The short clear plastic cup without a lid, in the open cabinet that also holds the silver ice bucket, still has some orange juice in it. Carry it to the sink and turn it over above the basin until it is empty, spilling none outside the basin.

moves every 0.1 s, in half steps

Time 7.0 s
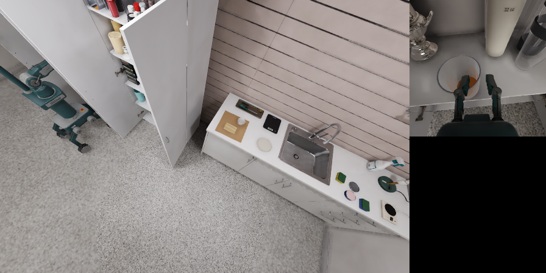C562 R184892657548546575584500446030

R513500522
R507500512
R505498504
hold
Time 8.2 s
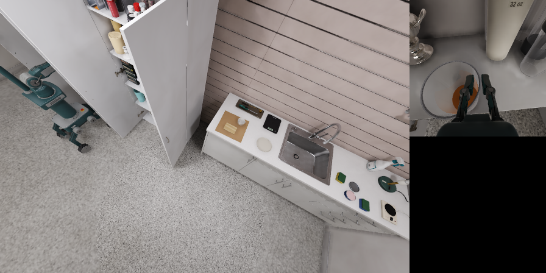C562 R189898664548544576584500446014

hold
hold
R500496500
hold
hold
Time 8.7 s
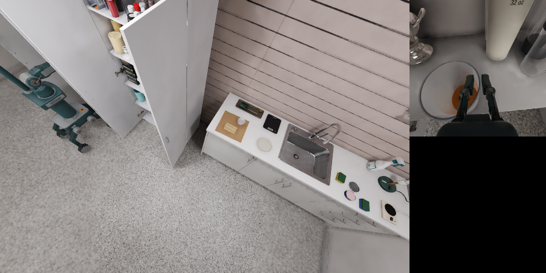C562 R189898664548544576584500446014

hold
R499498498500500500486
hold
hold
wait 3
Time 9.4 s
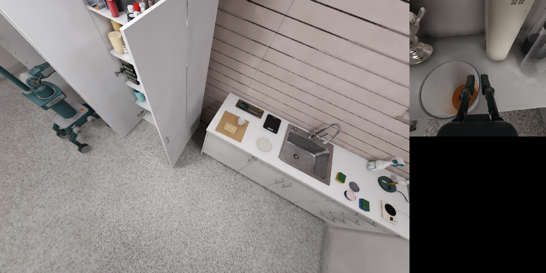C562 R189899664548544576584500446008

hold
hold
R501492497
R500484496
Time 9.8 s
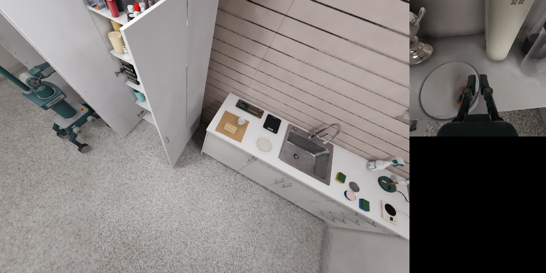C562 R189898664548544576584500446007

R494474490
R485464479
R475464461
R464470442
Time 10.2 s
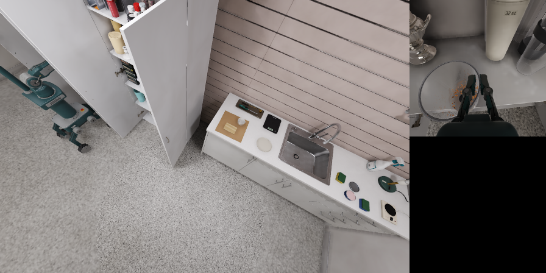C562 R186892659548544576584500446007

R452478426
R447482417
R447476417502502499500
R450458423
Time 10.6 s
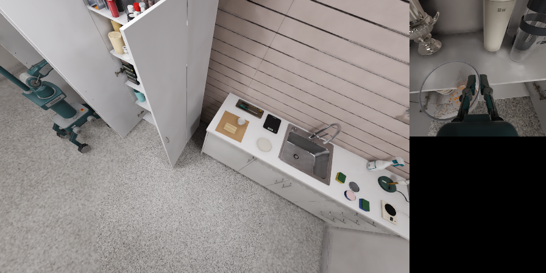C562 R175888642549544575584500446007

R460436440
R476412463
R489396481
R495392491
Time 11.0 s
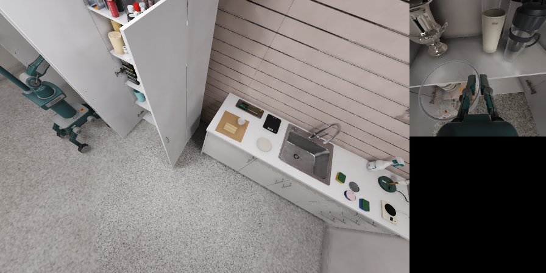C562 R169870633549544575584500446007

R498392497
R499390498
R502390499
R502392499
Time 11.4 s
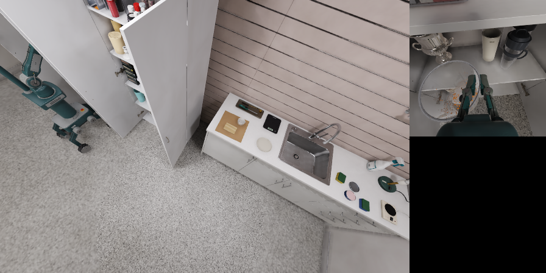C562 R169847632549544575584500446007

R502392499
R500392500
R500392500
R502392499
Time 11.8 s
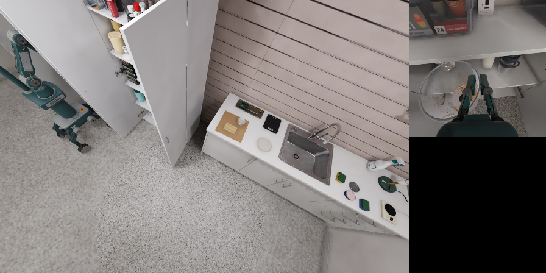C562 R169824632549544575584500446007

R502392499
R502392499
R499392498
R499394498
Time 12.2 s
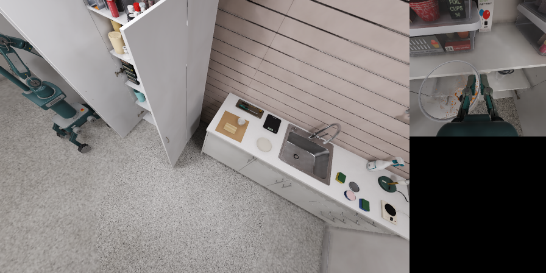C562 R169803632549544575584500446007

R502404499
R502422499
R502442499
R500462500
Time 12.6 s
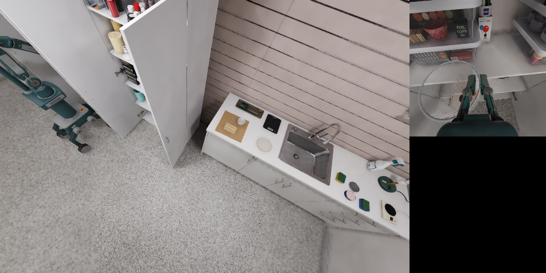C562 R169783632549544575584500446007

R502478499
R501490497
hold
hold
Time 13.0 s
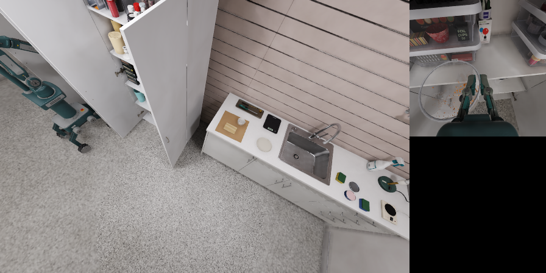C562 R169781632549544575584500446007

hold
hold
hold
hold
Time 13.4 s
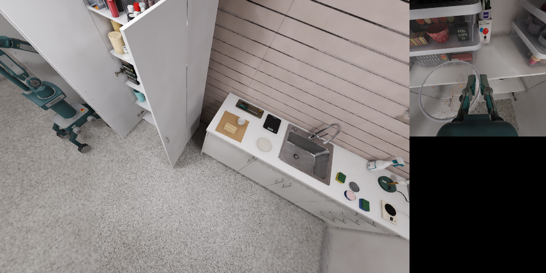C562 R169781632549544575584500446007

hold
hold
hold
hold
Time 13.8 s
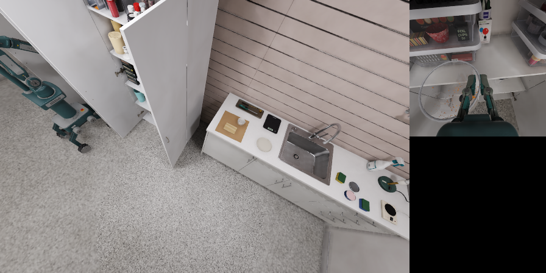C562 R169781632549544575584500446007

hold
hold
hold
hold
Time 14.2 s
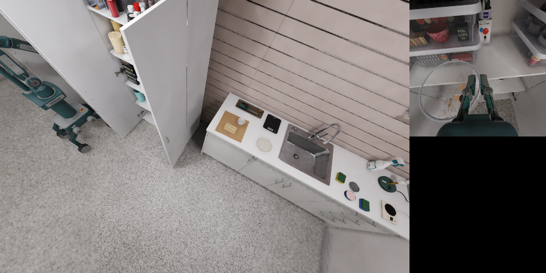C562 R169781632549544575584500446007

hold
hold
hold
hold
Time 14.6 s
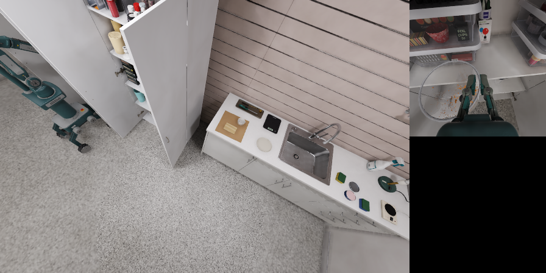C562 R169781632549544575584500446007

hold
hold
hold
hold
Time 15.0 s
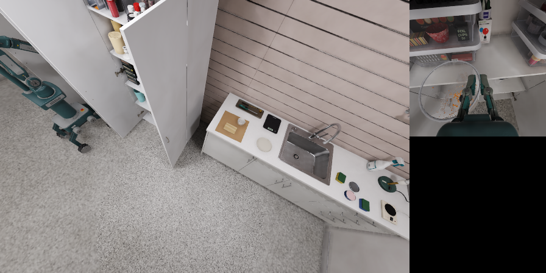C562 R169781632549544575584500446007

hold
hold
hold
hold
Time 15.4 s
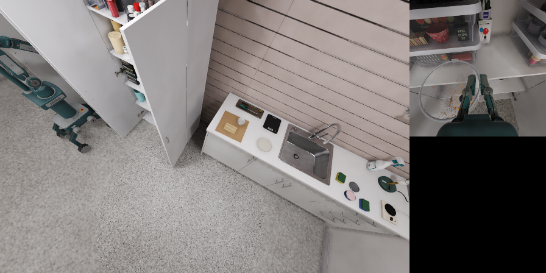C562 R169781632549544575584500446007

B498500500
B493498500
B485495501
B476492501
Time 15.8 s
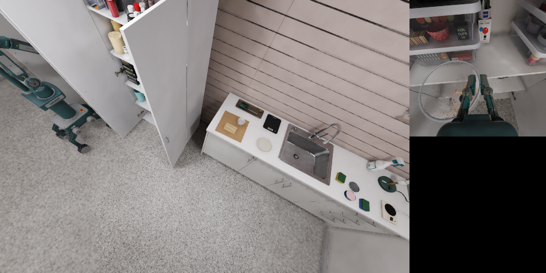C562 R168781630549544575584500446007

B469490501
B462488502
B456486502
B450484502
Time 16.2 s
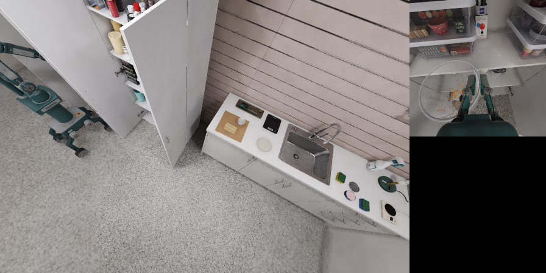C562 R163781613549544576584500446007

B445482502
B441481503
B439480503
B436479503
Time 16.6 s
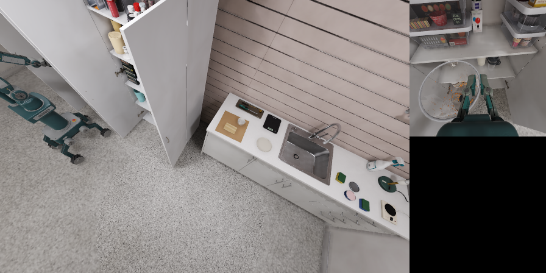C562 R157781587548543576585500447007

B435479503
B434479503
B435479503
B436479503
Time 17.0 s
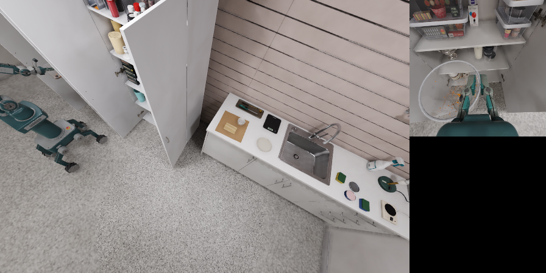C562 R149781558547543577585500448007

B438479503
B441481502
B446483502
B451484502
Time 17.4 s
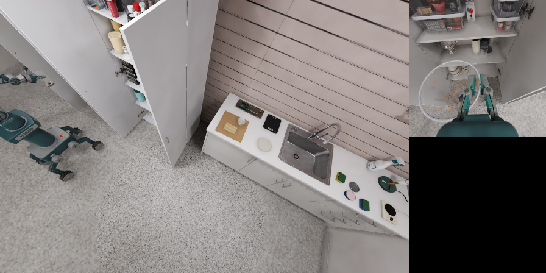C562 R143781532547543577586500448007

B457486502
B463488502
B470491502
B477493501
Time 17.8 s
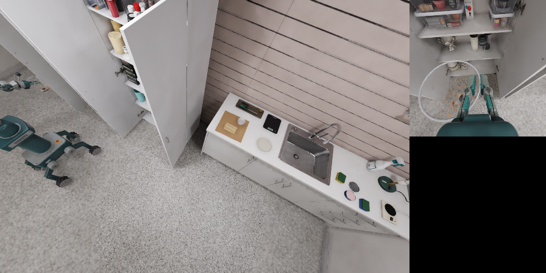C562 R139781514546543577586500449007

B485495500
B493497500
hold
B501496500
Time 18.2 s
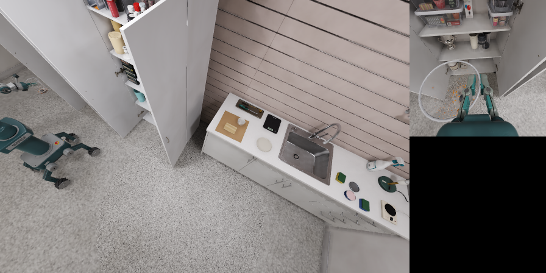C562 R138781510546543577586500449007

B501492500
B500487500
B499484500
B499480500
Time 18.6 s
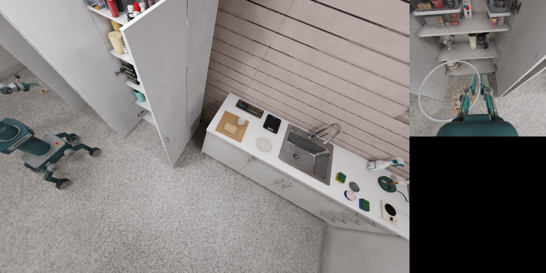C562 R142781508546544577586500449007

B499477500
B499474500
B499470500
B499467499
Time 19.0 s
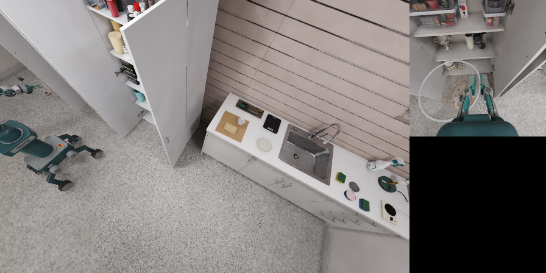C562 R152781502546543577586500449007

B499463499
B499460500
B499457500
B499454500
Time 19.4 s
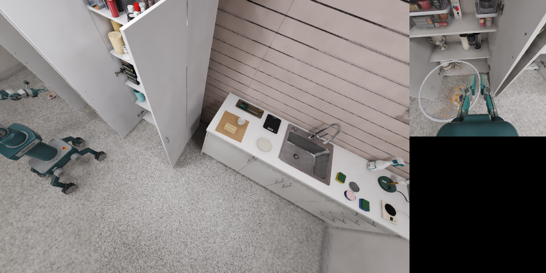C562 R165781495546544577586500449007

B499451500
B499448499
B498446499
B498443500
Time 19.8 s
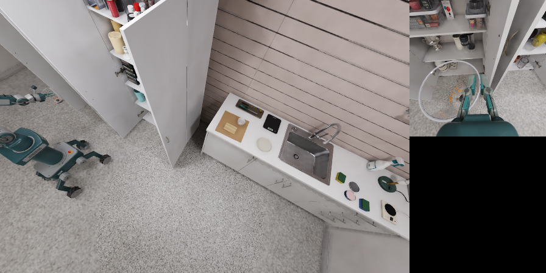C562 R187781482547544577586500448007

B498441500
B499438499
B499436499
B498434500
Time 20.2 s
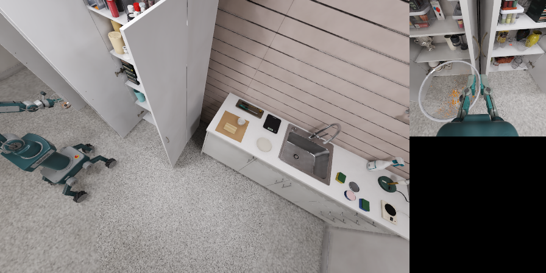C562 R211781468547544577586500448007

B498433500
B498431499
B498430499
B498429500
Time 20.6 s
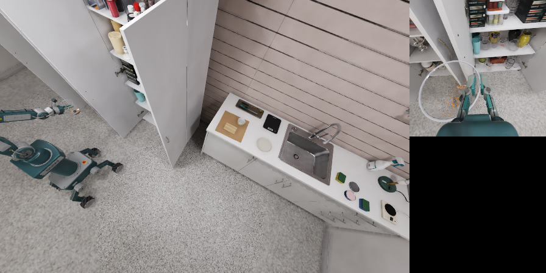C562 R234781454547544577586500448007

B498427500
B498426499
B498426499
B498425500
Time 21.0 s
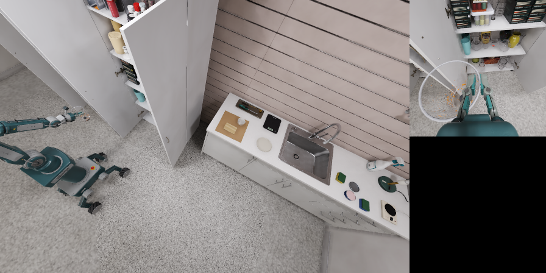C562 R265781435547543577585500448007

B498425500
B498425499
B498425499
B498425499
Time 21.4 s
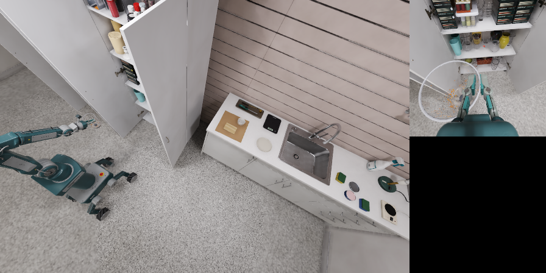C562 R294781418547544577585500448007

B498425500
B498426500
B498427499
B498428499
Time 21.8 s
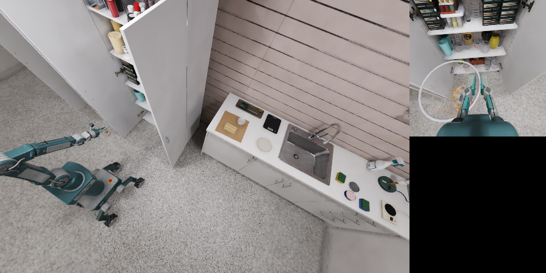C562 R322781401547543577585500448007

B498430500
B499431500
B499433499
B498434499
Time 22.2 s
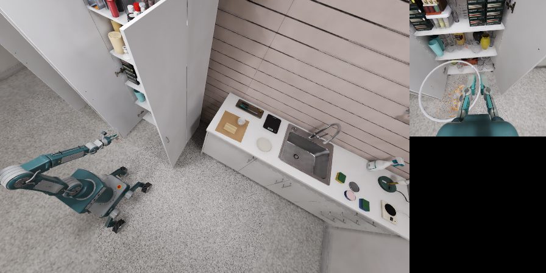C562 R349781385547544577585500448007

B498435500
B498438500
B498440499
B498442499
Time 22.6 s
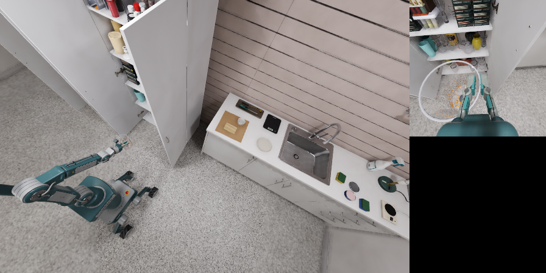C562 R373781371547544577585500448007

B499445500
B499448500
B499451499
B499453499
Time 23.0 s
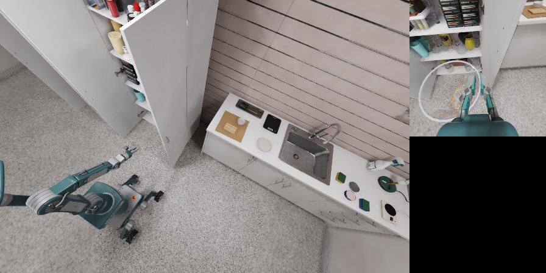C562 R391781360547544577585500447007

B499456500
B499459500
B499462500
B499466500
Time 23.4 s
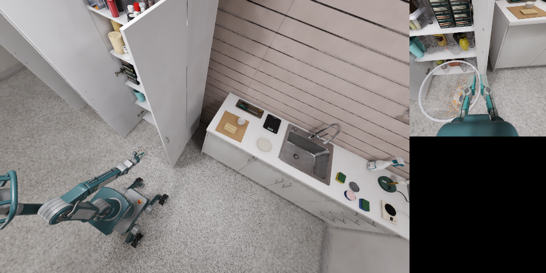C562 R407781350547544577585500447007

B499470500
B499473500
B499476500
B499480499
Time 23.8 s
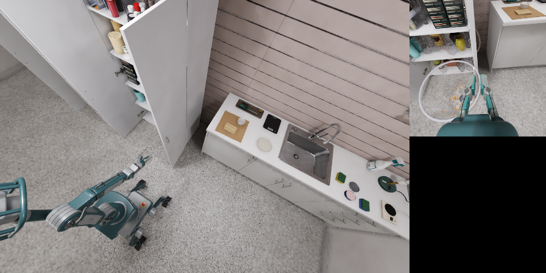C562 R419781342547544577585500447007

B500484499
B500487500
B500491500
B500495500
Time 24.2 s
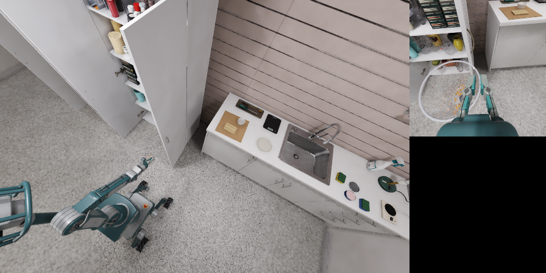C562 R424781340547544576585500447007

hold
B501498500
B502495500
B504491500
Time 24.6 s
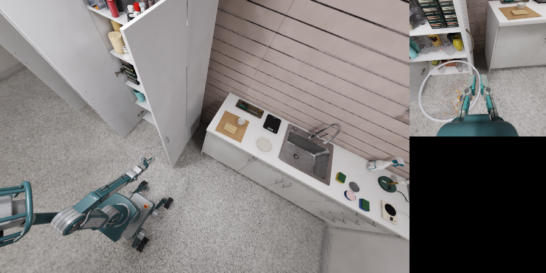C562 R425781339548543576585500447007

B505487500
B507483500
B508480500
B509478500
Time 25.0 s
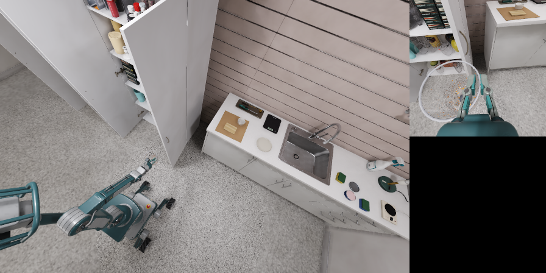C562 R433781338548544576585500447007

B510476501
B512473501
B514469500
B515466500
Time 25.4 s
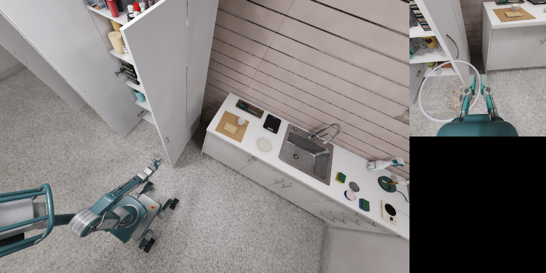C562 R446781337548543576585500447007

B515463500
B517460500
B518457500
B519455500
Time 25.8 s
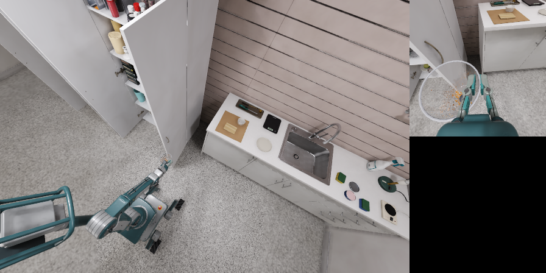C562 R464781335548544576585500447007

B520453500
B521450500
B522448501
B523446501
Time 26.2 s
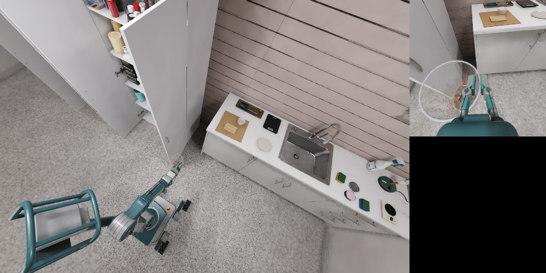C562 R488781332547543577585500447007

B525444500
B525441500
B526439500
B526438500
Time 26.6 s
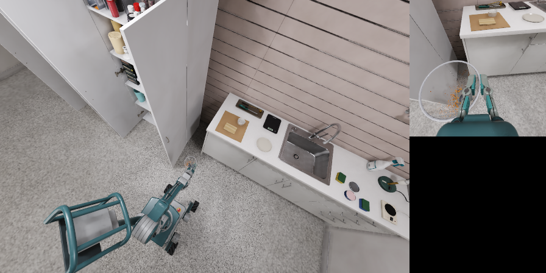C562 R516781329547543577585500447007

B527437500
B527436501
B528435501
B528434500
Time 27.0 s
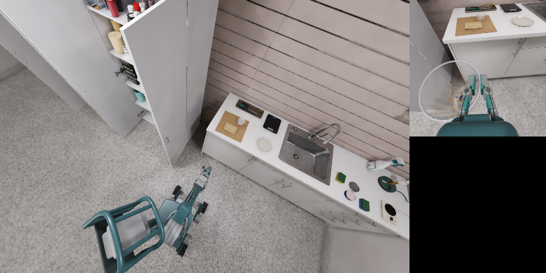C562 R546781325547543577585500448007

B529433500
B529432500
B529431500
B529431501
